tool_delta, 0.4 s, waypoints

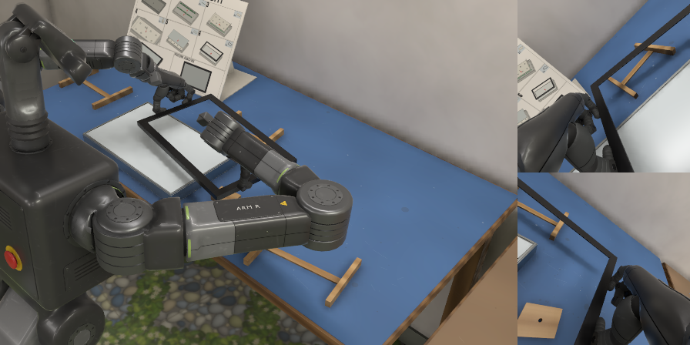R 4 900 1076, 1 100 0, 80 0 60, 30, tips 15 16 107, 16 79 108, 6 44 74, -10 40 66, -22 39 59. L -229 900 1388, 0 100 1, -80 0 -60, 30, tips 16 -16 107, 16 -78 107, 7 -43 74, -10 -40 66, -21 -39 60. Base. Camera 971, 0 63 78, 100 0 0

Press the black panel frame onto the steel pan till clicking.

R503499499500500500501t507498500i500499500m500500500r500500500l500500500 L506501499500500500499t506502499i500501500m500499500r500500500l500500500 B462557589
